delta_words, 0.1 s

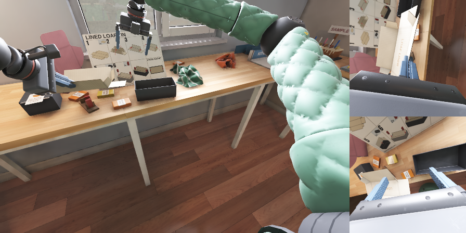R -186 169 667, -32 94 11, 93 28 23, 109. L -351 220 431, 13 70 70, 17 68 -72, 0. Base. Camera 412, 0 64 77, 100 0 0

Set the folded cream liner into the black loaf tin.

R right 1 L right 1 tipaway 0 open 1 B497471494
